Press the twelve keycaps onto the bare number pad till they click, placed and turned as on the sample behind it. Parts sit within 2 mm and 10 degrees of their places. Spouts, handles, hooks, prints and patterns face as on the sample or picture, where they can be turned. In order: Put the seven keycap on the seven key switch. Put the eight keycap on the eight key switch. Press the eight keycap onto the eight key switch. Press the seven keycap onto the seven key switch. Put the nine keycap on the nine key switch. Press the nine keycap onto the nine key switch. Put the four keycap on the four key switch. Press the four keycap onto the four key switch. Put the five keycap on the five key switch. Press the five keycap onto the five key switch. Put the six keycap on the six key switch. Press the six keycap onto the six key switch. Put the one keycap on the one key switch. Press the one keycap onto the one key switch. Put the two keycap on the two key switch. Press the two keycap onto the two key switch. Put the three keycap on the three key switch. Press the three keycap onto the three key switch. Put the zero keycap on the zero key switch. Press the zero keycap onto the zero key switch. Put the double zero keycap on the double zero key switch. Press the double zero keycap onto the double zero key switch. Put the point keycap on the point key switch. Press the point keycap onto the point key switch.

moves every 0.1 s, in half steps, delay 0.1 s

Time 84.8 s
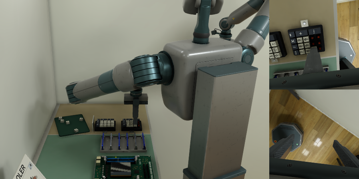C522 R630645685500600500589500546128e680526639 L505713641500600500600500505000e436646592

L501530498e504508497
L499544497
L499548497
hold
hold
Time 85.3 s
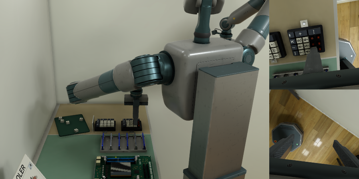C522 R630645684500600500589500546128e680526639 L506714641500600501600500504000e436646592

hold
hold
hold
L495512496
L489480495500498500528
L466460492500492500500
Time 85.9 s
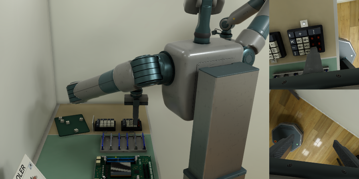C522 R630645685500600500589500546128e680526640 L506714641500600500600500504000e436646592

L436446489500482500500
L405442485501474498500
L381454480501470498500
L365470481501470498500
L356480481500470500500
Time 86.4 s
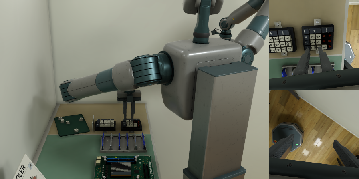C522 R630645685500600500589500545128e680526639 L494707640500600500599500515028e428641585

L352488483500470500500e438460408
L351494481499470502500e446460411
L350496483500468500500
L352496479500468500500
L351498481502468501500
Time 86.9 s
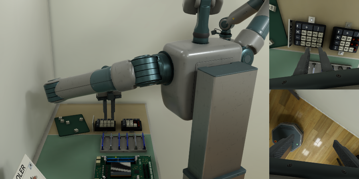C522 R630645685500600500589500546128e680526639 L469704637500600500595500533028e416634567

L352500479501468503500
L351504481501470503500
L353512482499470502500
L370530483500470500500
L392548485500470500500
